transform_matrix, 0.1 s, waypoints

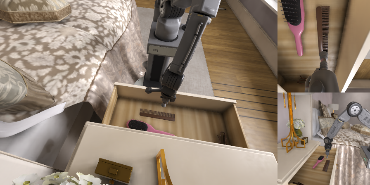R 517 31 768, 0 0 -100, -97 -23 -1, 40. Camera 903 -71 1357, -60 -5 -80, -15 99 5
matrix: 0.226 -0.974 0.005 0.517 -0.974 -0.225 0.004 0.031 -0.003 -0.005 -1.000 0.768; gripper: 0.040

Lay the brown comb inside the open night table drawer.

matrix: 0.224 -0.974 0.000 0.515 -0.974 -0.224 0.004 0.030 -0.003 -0.001 -1.000 0.793
